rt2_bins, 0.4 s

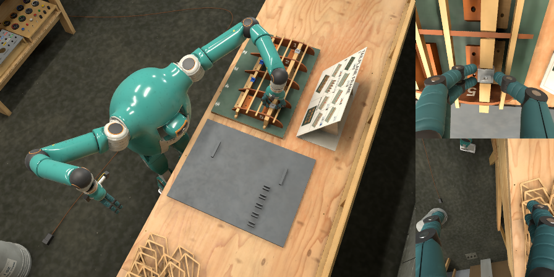R 225 -455 237, 4 3 -100, 98 18 5, 126, tips 0 -75 146, 12 74 147, -12 74 147. L 404 400 90, -4 -2 -100, 96 29 -4, 26, tips 0 23 145, 12 -20 146, -12 -20 146. Base. Camera 911 -470 1681, -35 30 -89, 73 68 -6

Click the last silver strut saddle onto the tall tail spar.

0 128 128 128 128 128 128 0 128 128 128 128 128 128 128 128 128 128 122 165 128 128 128 192 128 129 128 128 126 128 128 126 128 128 128 128
